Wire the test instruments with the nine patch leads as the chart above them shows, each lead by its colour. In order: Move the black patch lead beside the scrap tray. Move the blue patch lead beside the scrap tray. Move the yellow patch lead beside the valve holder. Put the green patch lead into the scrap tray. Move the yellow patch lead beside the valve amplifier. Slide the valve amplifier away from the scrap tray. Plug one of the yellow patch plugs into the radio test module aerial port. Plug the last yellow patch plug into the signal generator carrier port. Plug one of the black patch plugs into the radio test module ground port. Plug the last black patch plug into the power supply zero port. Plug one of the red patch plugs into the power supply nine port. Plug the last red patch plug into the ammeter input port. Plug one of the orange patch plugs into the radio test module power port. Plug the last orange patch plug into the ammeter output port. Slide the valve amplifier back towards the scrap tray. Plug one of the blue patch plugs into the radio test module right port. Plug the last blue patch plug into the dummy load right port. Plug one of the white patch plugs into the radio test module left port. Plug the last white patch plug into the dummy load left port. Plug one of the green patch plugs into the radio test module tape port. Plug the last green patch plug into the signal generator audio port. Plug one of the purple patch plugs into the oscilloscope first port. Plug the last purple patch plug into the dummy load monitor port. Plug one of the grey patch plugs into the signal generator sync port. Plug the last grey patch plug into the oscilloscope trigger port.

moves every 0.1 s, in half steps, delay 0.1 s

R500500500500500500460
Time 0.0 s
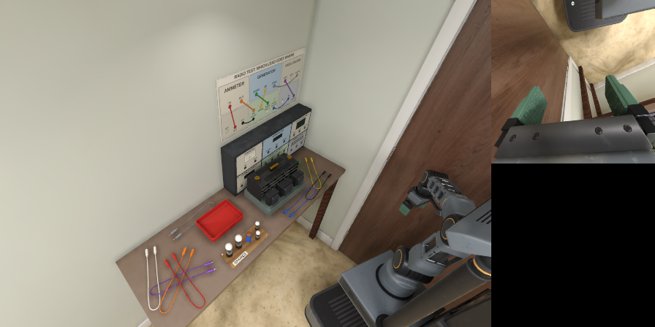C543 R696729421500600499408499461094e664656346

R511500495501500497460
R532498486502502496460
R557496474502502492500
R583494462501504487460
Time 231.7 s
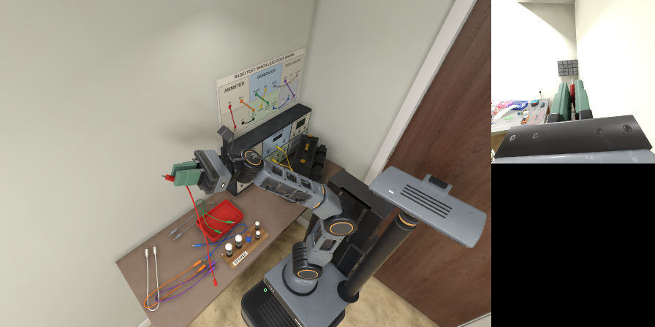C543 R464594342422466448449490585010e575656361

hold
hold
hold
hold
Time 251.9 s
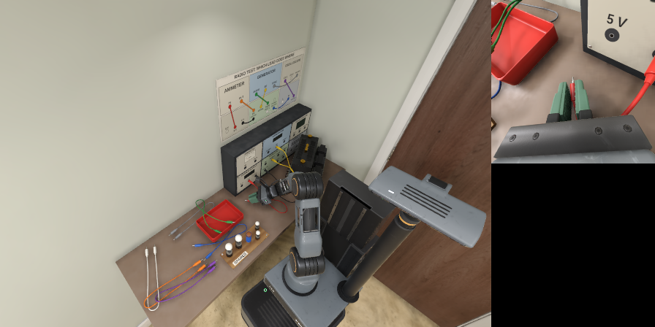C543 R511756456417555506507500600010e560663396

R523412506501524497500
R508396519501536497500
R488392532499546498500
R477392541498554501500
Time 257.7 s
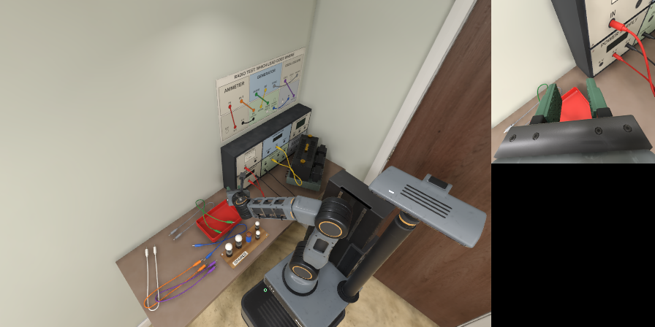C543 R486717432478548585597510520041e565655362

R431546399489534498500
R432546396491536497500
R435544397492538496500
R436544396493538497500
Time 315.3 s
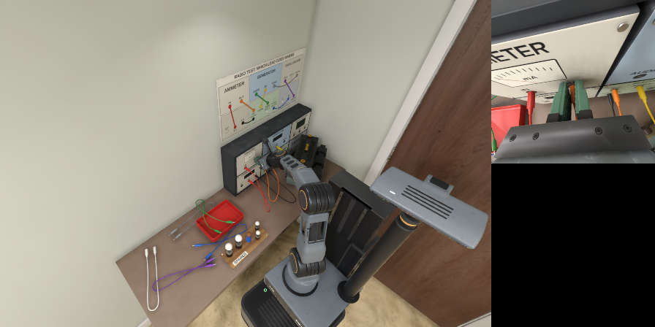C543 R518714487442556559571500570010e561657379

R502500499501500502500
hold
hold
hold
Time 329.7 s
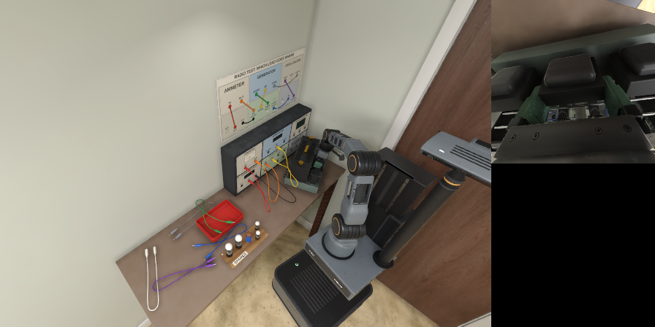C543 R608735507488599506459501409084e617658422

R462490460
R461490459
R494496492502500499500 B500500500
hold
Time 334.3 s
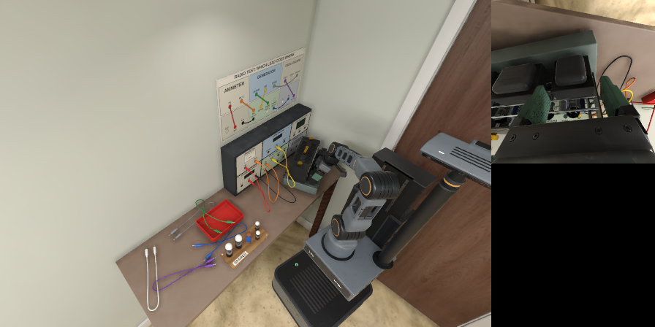C543 R600731481473595516456502410080e618656393

R497510502
R497510502
R497512502
R496512501
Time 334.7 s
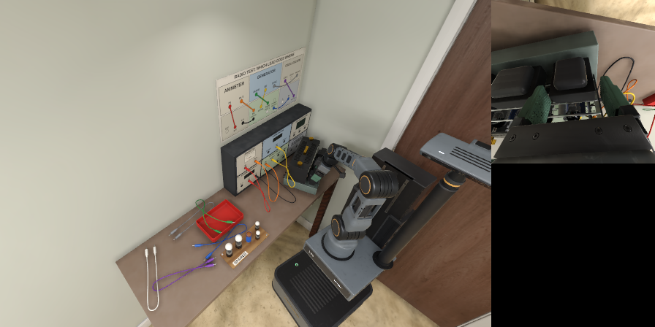C543 R599733481473595516456502410080e618655394

R497512502
R497510502
R497510502
R496510501
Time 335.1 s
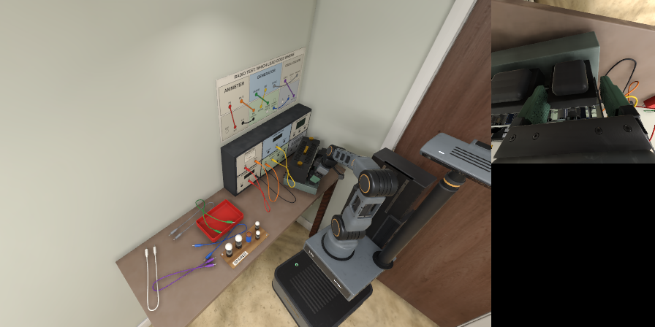C543 R598736481473595516456502410080e618655396

R497512502
R497512502
R496510501
R496510501
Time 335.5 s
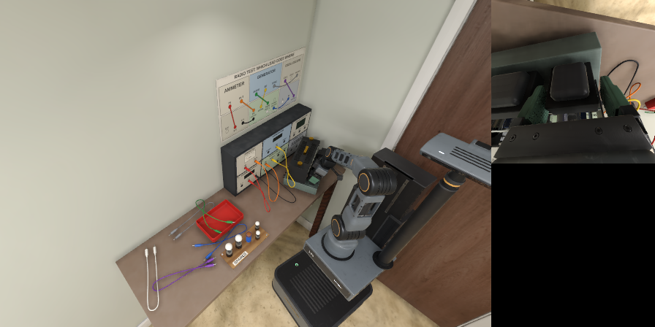C543 R597738482473595516456502410080e618655397

R497510502
R497512502
hold
R500504500
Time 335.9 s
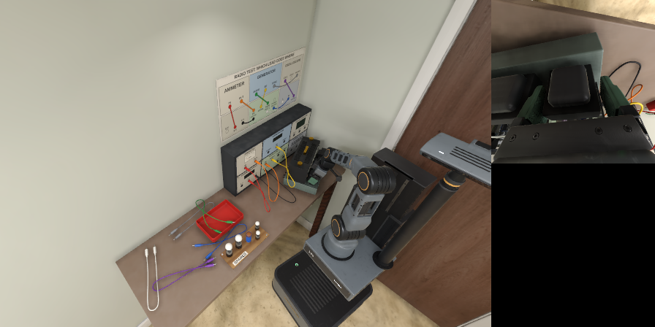C543 R597740482473595516456502410080e618655398

hold
R500500500
R500500500500500500460
R500500500500500500460
R500500500500500500460
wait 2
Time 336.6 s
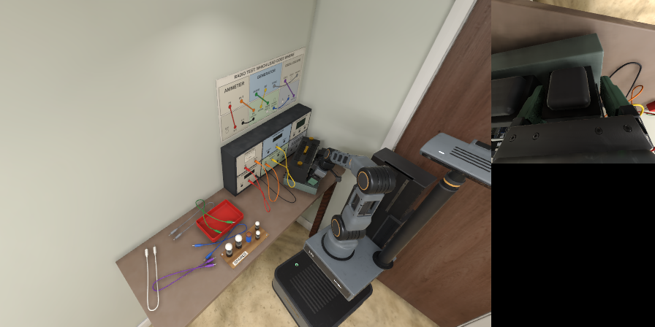C543 R597741482473595516456502410074e618655399

R500500500500500500460
R498500497500500500460
R498500497500500500490
R498500497502502499490
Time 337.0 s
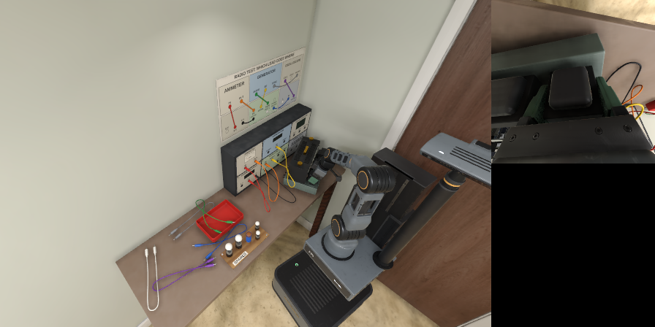C543 R597741482472595515457501410066e618655399

R499500498502502499490
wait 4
R498494497
R498488497
R498484497
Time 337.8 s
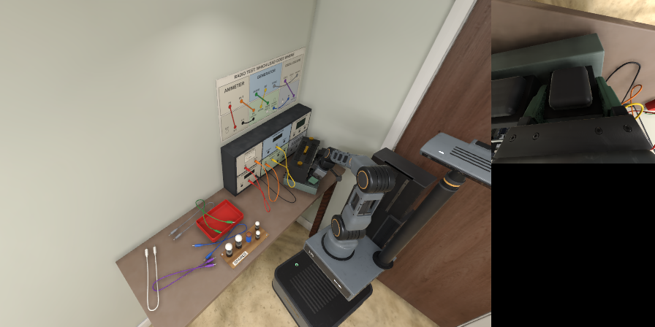C543 R597741482472595514457500410066e618655399

R499480498
R499478498
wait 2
R494478494
R490478492
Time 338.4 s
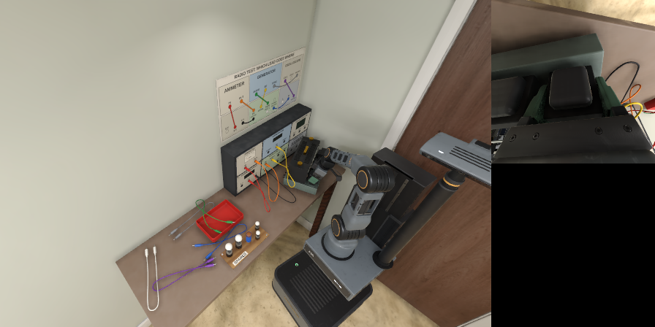C543 R597741482471595513457500410066e618655400

R486478490
R483478485
R479480483506504498500
R478482481
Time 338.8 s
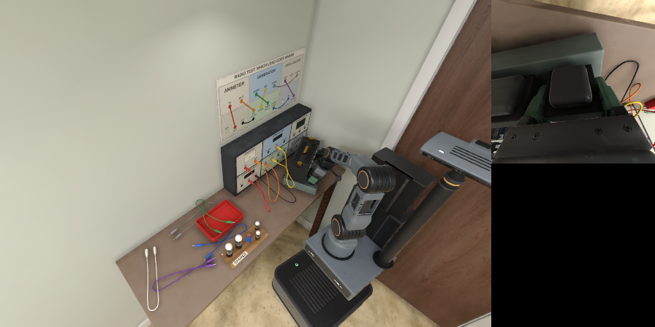C543 R596740482472595513456499410066e618655399

R477482477
R475484473
R470486469
R468486466505500497500
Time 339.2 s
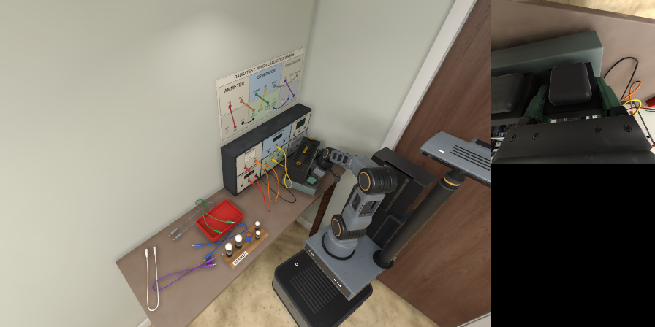C543 R594740481472595514454500411066e618655397

R463488462
R460488457
R494498492502500499500 B500500500
hold
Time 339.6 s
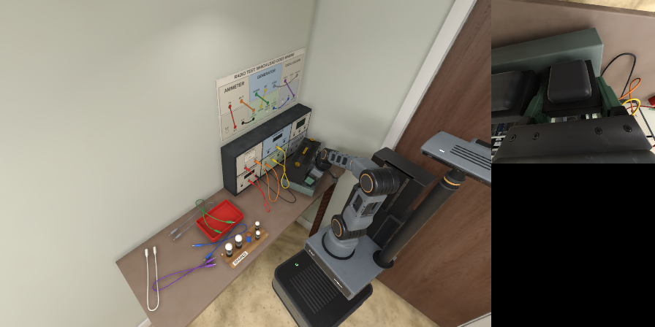C543 R591739480472595515451500413066e619655395

hold
R502498496
R502498496
hold
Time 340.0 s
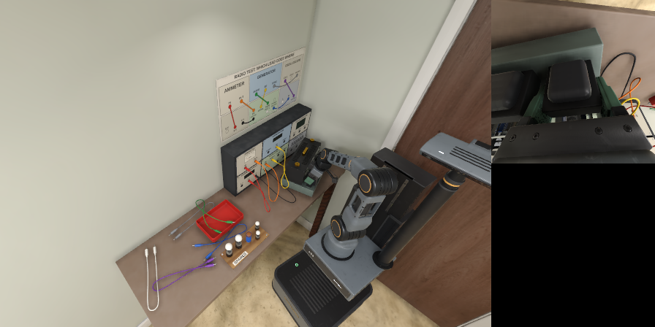C543 R591739480472595515450500413066e618655396

R503492498502496499500
R503486498
R505482497
R505478497
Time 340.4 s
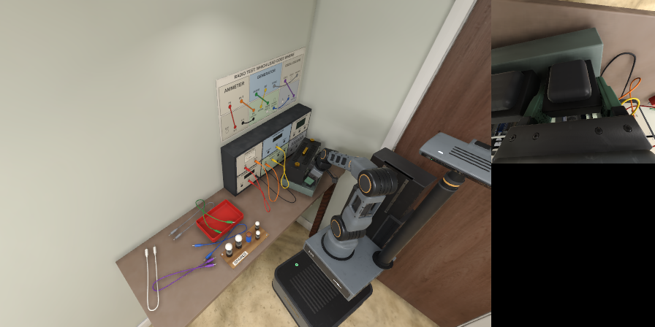C543 R591739480472595515450500413066e618655396

R503476493
R498476489
R496476486502498499500
R495476482502500499500
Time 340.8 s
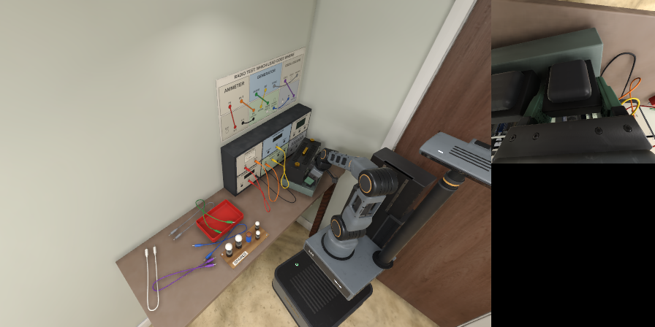C543 R591739480472595515450499413066e619655396

R493476478
R490476473503502501500
R484476468503504501500
R481478464
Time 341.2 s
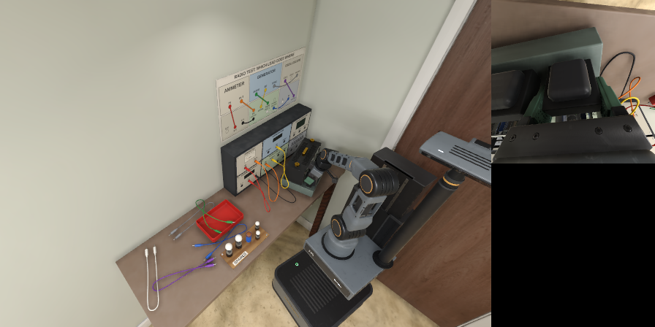C543 R591739479472595516450499414066e619655395

R479482461502504499500
R480484458502504499500
R479486457502504499500
R477486455502504499500
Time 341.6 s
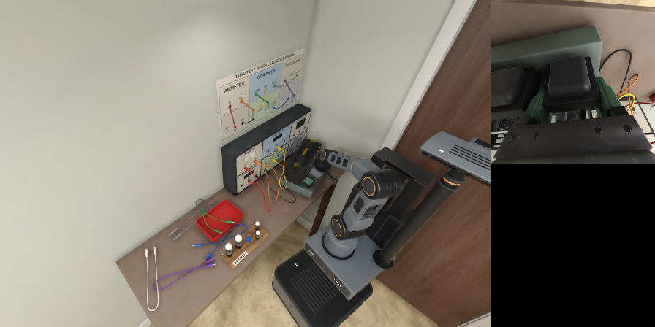C543 R589738476472595517446500416066e620656391

R482486462502500499500
R485486469502498499500
R485486469502498499500
R481486464502500499500
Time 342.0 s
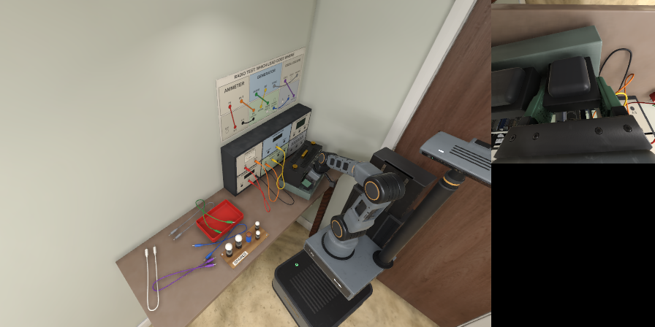C543 R587738474473595518444500417066e621656388

R480486463
R482486466502498499500
R488486474
hold
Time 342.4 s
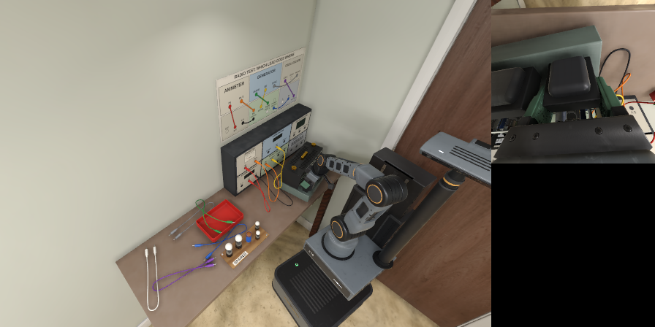C543 R585738471474595519441500419066e622657386

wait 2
R487486477
R485486474502492499500
R481486472502490499500
R478486467502488499500
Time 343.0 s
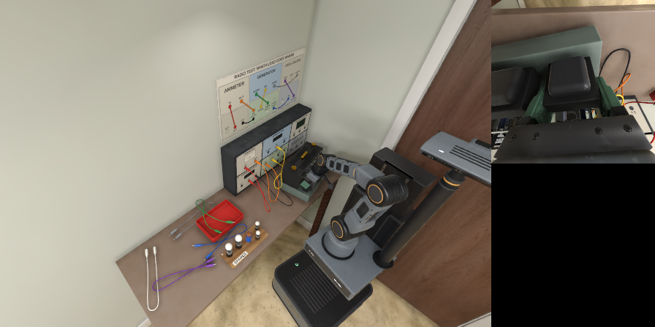C543 R585738470474595519442500419066e623657386

R475486466503486501500
R472486465503484501500
R475484469
R472484468503488501500
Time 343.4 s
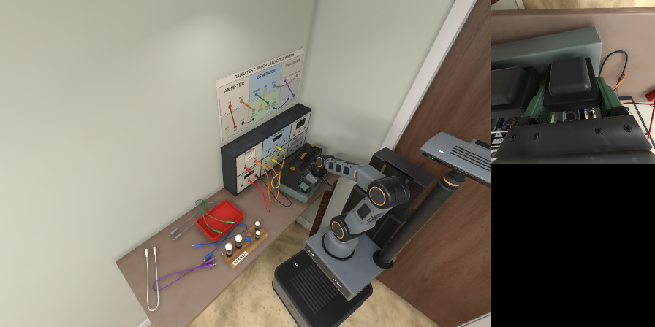C543 R583738467474595518443500418067e624657384

R472484468
R472484468503490501500
R472484468
R470482469503490501500
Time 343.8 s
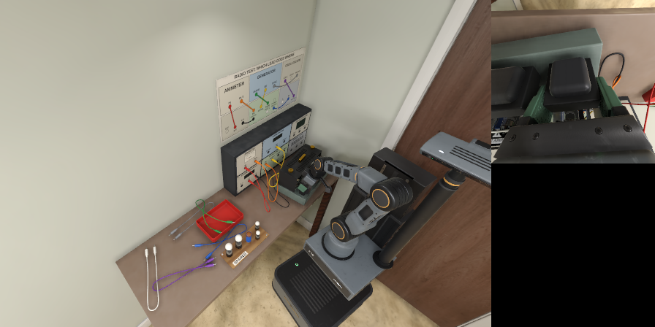C543 R580738464474595518442500419067e626658383

R470482469
R471482471503490501500
R473482470
R473482470503490501500
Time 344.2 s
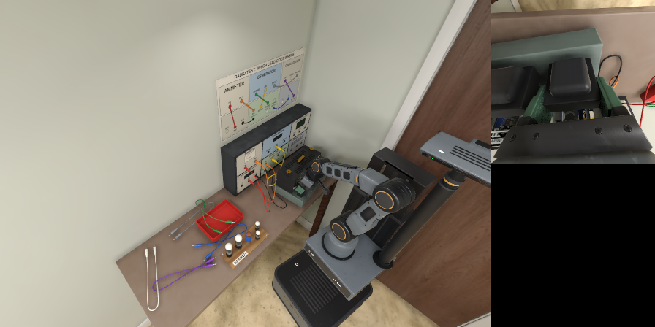C543 R577738461475595519440500420067e628658383

R470480469
R470480469503490501500
R471480471
R474480472504490502500
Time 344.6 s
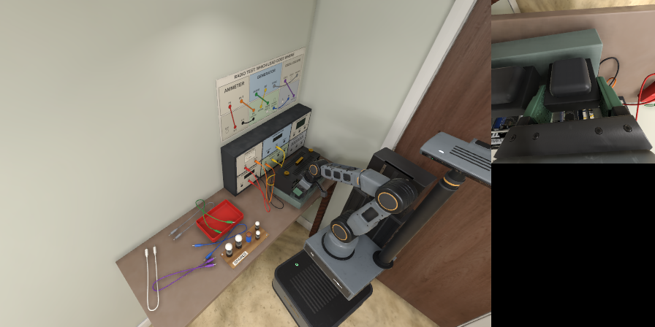C543 R573737458475595519439500421067e630658383

R475480473
R475480473504490502500
R478480478
hold
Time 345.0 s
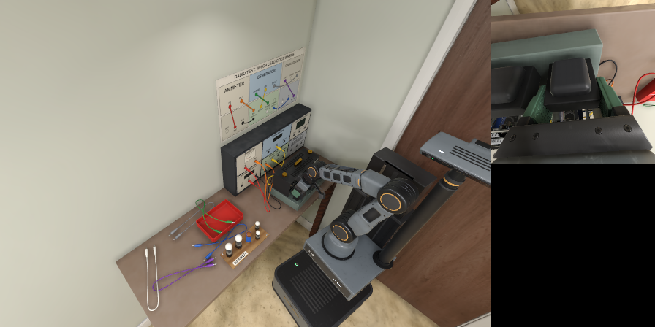C543 R571737456475595519438500421067e632659383

hold
R483480482
R480480480
R477480477
R472480473
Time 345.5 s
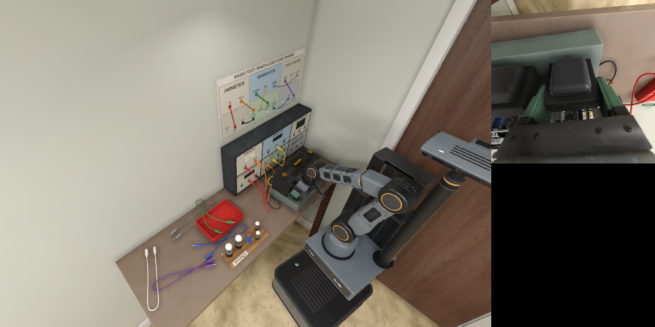C543 R571737455475595519438500421068e632659383

R471480471
R470480469
R472480473504490502500
R471480471
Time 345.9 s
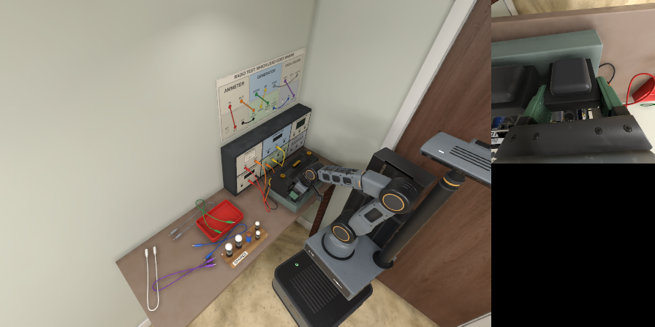C543 R568737452476595519438500422068e634659384

R469480468504490502500
R466478467504490502500
R465478465504492502500
R466478467
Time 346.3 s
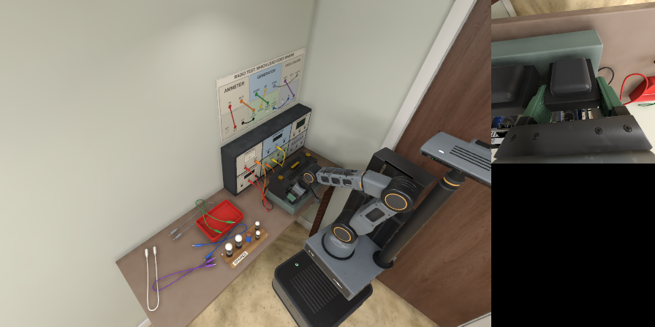C543 R564737448476595520436500423068e636659385

R466478467504492502500
R466478467
R466478467504492502500
R466478467
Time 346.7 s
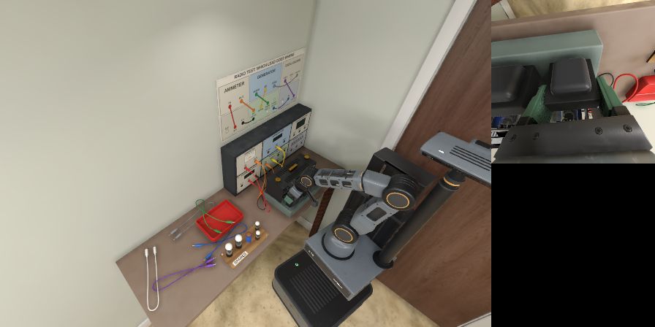C543 R561737444476595521435500424068e636659388

R467478469503492501500
R471478471
hold
hold
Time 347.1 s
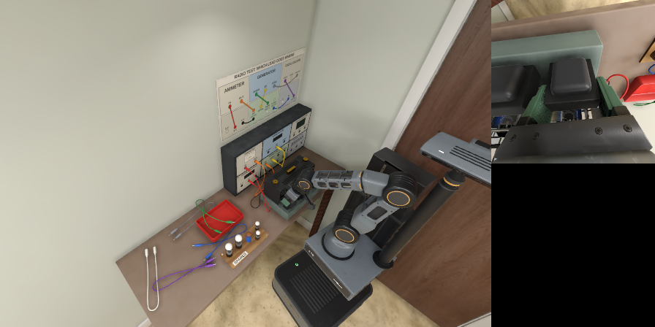C543 R557737441477595521434500425068e636658390

R484478487504490502500
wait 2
R482478483
R478478481
R476478478504492502500
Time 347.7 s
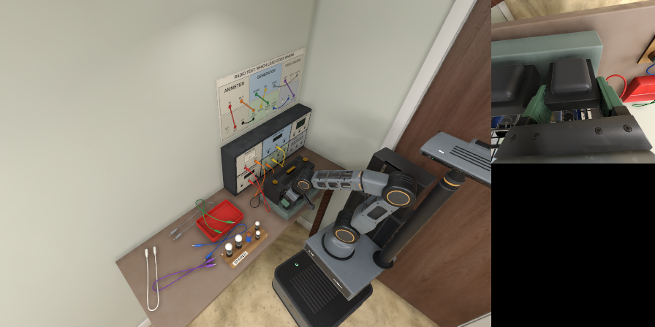C543 R557737441477595520434500425068e636658390

R471478474504494502500
R470478472
R469478470
R471478474504492502500
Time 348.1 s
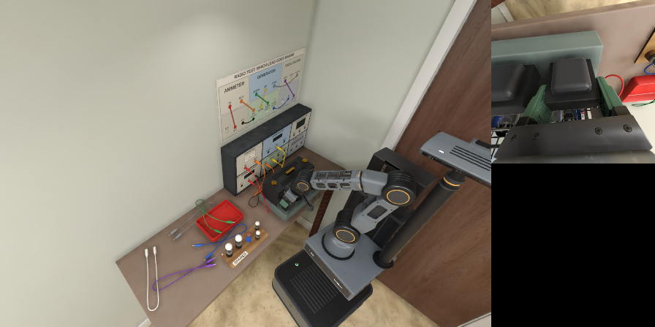C543 R555737438478595521433500426068e636658391

R470478472504492502500
R469478470504492502500
R467478469504492502500
R467478469504492502500
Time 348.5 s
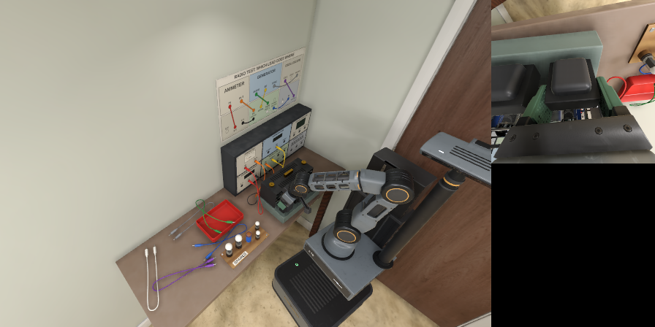C543 R552737435478595521432500427068e635657393

R466478470
R465478468504492502500
R465478468504492502500
R464478471504494502500
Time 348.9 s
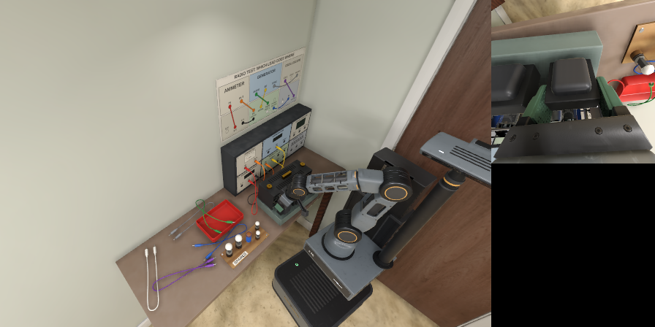C543 R548737432478595522430500428068e633657396

R463478477504498502500
R460478483504502502500
R459478489504504502500
R459478496504506502500
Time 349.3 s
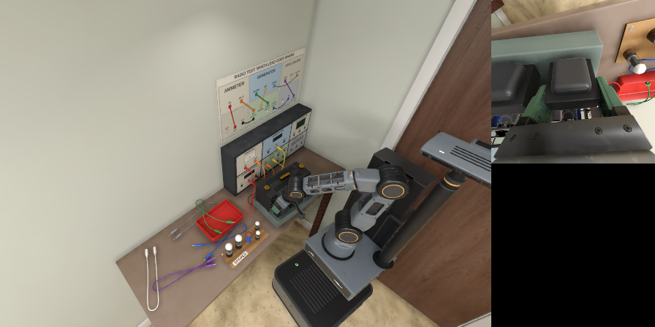C543 R545737430479595523427501432068e629656398

R461478502504508502500
R458478506505508504500
R455478508505506504500
R456480510505502504500
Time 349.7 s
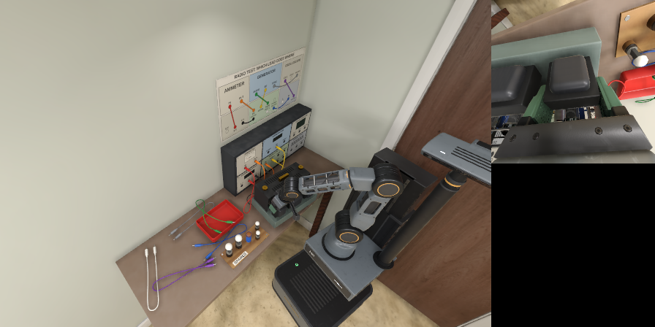C543 R542736431483595525419501441066e625655399

R457482511504504502500
R458484513504506502500
R463484513505506504500
R466486510505506504500
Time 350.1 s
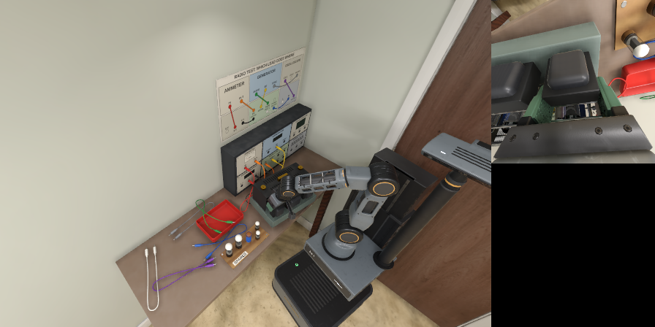C543 R539736432484595525417501443066e623655399

R477486505
hold
hold
R494492499502496499500
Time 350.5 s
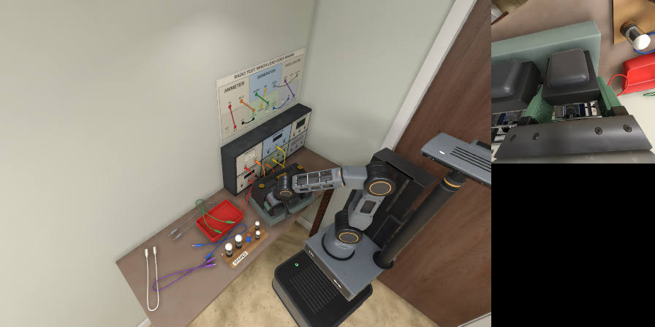C543 R537736433484595527416501447066e621655400

R503496498502496499514
R505498497
R507496496
R509484492
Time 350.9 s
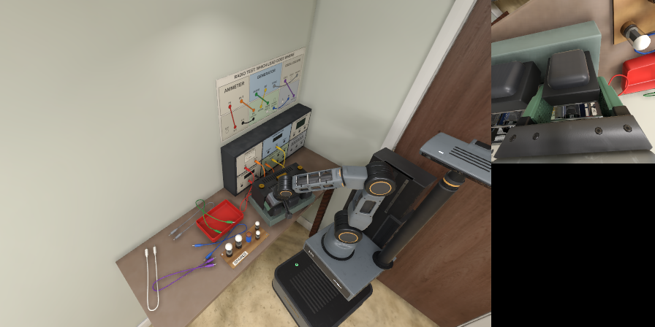C543 R538735433484595527416501446077e622655400

R508470490
R508452487
R508440487
R508436487
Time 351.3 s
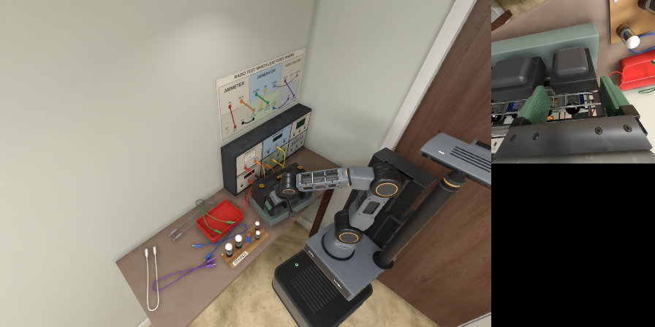C543 R540726430484595527416501445080e627656398

R507438488499500498500
R503460493
hold
R500498500
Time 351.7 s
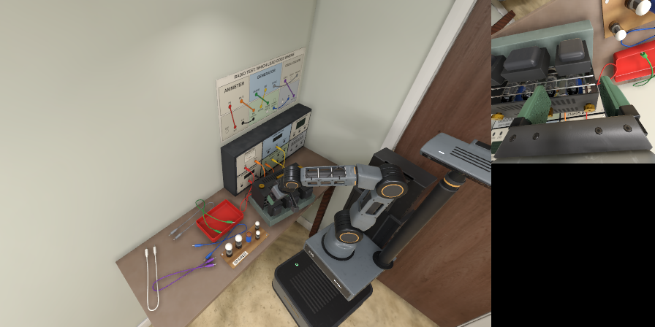C543 R541718429484595527417502445080e630656398

hold
R499498498498500501462
R486496486493506504500
R469492468488516508500
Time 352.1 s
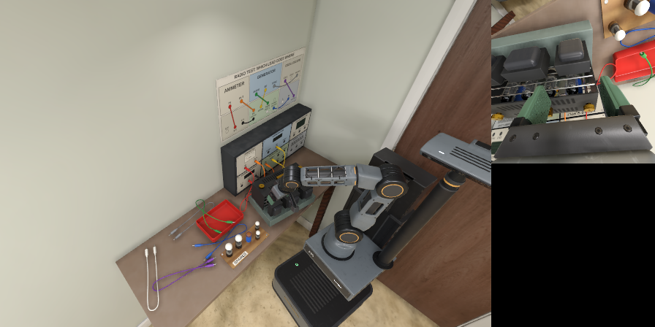C543 R540718428483595525416500446080e630656398

R442496452481528510500
R417502442473540513500
R396512444468546514500
R386522451468550514500
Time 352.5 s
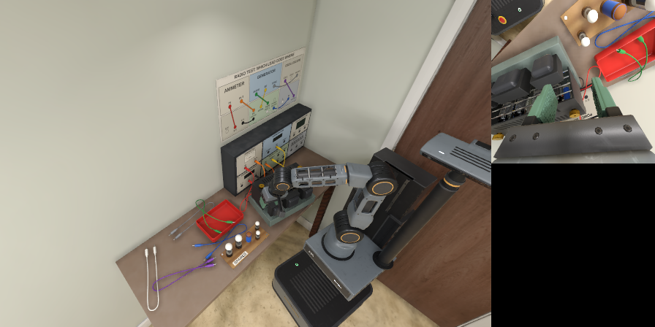C543 R524718417481597514405485472047e617655401

R378528456468552514500
R372532458469554515500
R374534461469554515500
R377536462468552514500
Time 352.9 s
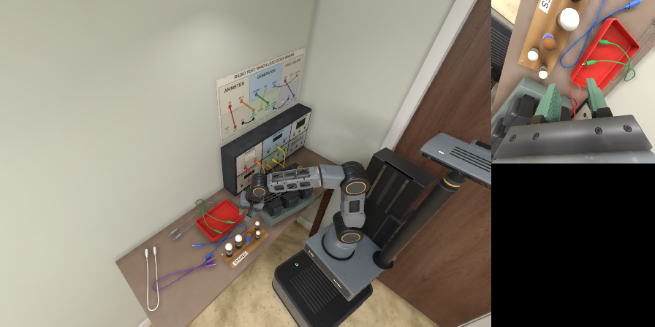C543 R501723409475597503403475508042e599657402

R375538463468552514500
R377540462468552514500
R380542459466552513500
R384544459464552511500
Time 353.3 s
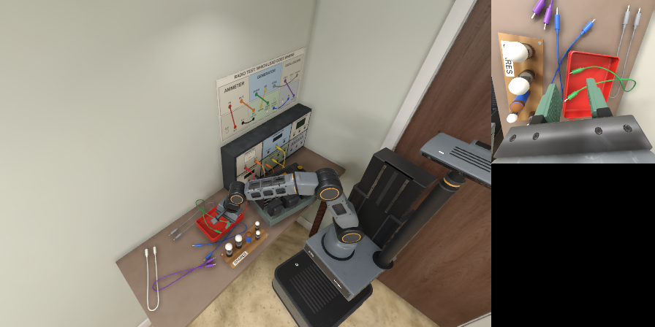C543 R473733400465593491419474553042e574669402

R390550460464550511500
R395556461463550510500
R414564468466548506500
R435570474469544501500
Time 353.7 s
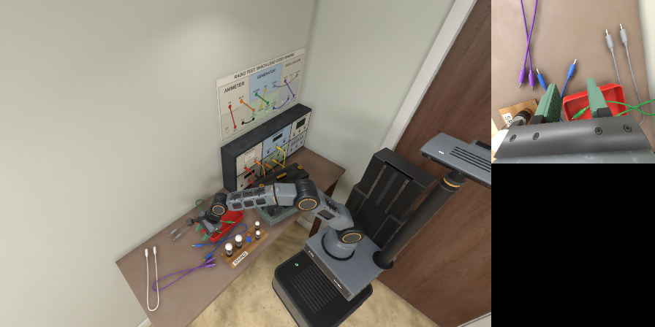C543 R452744392455588483445488583042e557683401

R462562482477534498500
R483548492486522497500
R497526499494512499500
R500510500497504499500
